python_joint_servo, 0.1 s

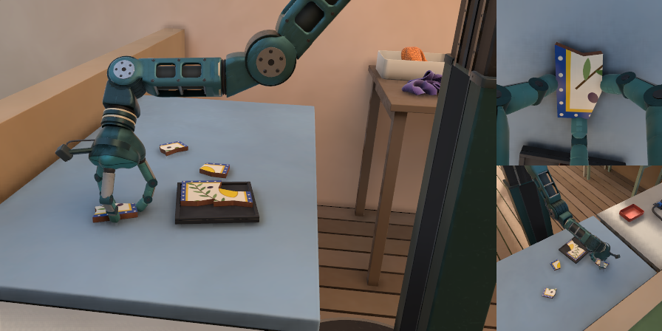R joints -7 31 57 40 -82 96, 544 131 15, 0 0 -100, -4 -100 0, 49, tips 0 -33 152, 28 16 152, -28 16 152. Torso joints 693. Base. Camera 229 915 452, 9 -92 -39, -99 -11 3
arm.servo_j([-0.129, 0.536, 0.992, 0.698, -1.429, 1.672])
arm.gripper.move(0.049)
arm.move_thumb(0.000, -0.033, 0.152)
arm.move_index(0.028, 0.016, 0.152)
arm.move_middle(-0.028, 0.016, 0.152)
torso.move(0.693)
base.move(0.000, 0.000, 0.000)

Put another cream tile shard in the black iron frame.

arm.servo_j([-0.130, 0.503, 1.094, 0.691, -1.468, 1.718])
arm.gripper.move(0.035)
arm.move_thumb(0.000, -0.026, 0.150)
arm.move_index(0.019, 0.011, 0.149)
arm.move_middle(-0.020, 0.011, 0.149)
